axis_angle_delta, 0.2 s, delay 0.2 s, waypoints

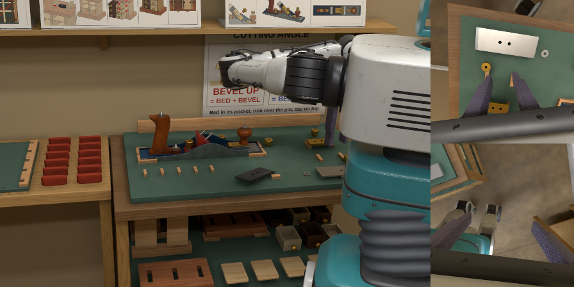R 269 -200 302, 0 0 -100, 0 -100 0, 128. L 398 169 90, 0 1 -100, -70 72 1, 42. Base. Camera -977 162 682, 88 23 -42, 27 -96 4

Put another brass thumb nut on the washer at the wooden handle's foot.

right position: 0.0 0.0 0.0; rotation: 0.96 0.28 0.04 0.1
left position: 0.9 -4.0 -1.4; rotation: -0.28 -0.01 -0.96 1.8
base: 0.0 0.0 0.0
